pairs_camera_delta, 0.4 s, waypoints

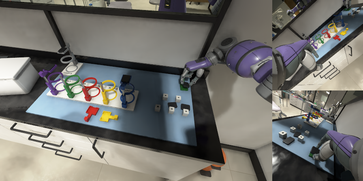R 255 -39 630, -18 78 60, -98 -20 -3, 14, tips 15 27 125, 15 68 126, 6 44 66, -10 41 59. L -436 81 318, 0 66 75, -34 71 -62, 17, tips 15 -25 124, 15 -70 125, 6 -44 74, -10 -40 66. Base. Head -14 49. Camera 496, 0 -66 -75

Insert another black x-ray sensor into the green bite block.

R: position x=-3 y=-1 z=+7 rotation rx=-0.5 ry=-0.5 rz=-0.8 grip=-14 thumb thumb_x=+1 thumb_y=+8 thumb_z=-2 index index_x=+1 index_y=-7 index_z=-1 middle middle_x=+0 middle_y=+0 middle_z=+0 ring ring_x=+0 ring_y=+0 ring_z=+1 | L: position x=+0 y=+0 z=+0 grip=+1 thumb thumb_x=+0 thumb_y=+0 thumb_z=+0 index index_x=-1 index_y=+0 index_z=+0 middle middle_x=+0 middle_y=+0 middle_z=+0 ring ring_x=+0 ring_y=+0 ring_z=+0 | base forward=+0 left=+0 turn_left=+0.0
